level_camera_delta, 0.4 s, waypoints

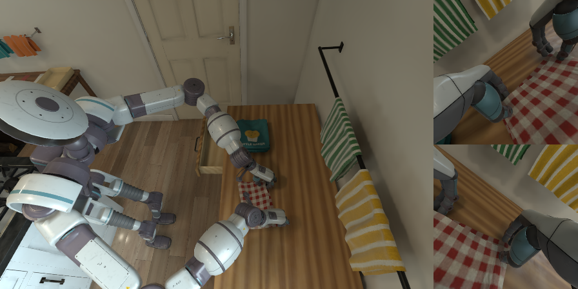R 154 1075 291, 7 100 1, 100 -7 2, 26, tips 21 35 153, 30 81 155, 6 82 154. L 131 1079 492, 3 100 -1, -98 3 18, 25, tips 21 -36 153, 30 -81 155, 6 -81 154. Base. Camera 1886, -10 81 58, 99 12 0

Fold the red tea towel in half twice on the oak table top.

R507501501500500498507t500498500i500502500m500502500 L505500500499500498507t500504500i500498500m500497500 B500500500
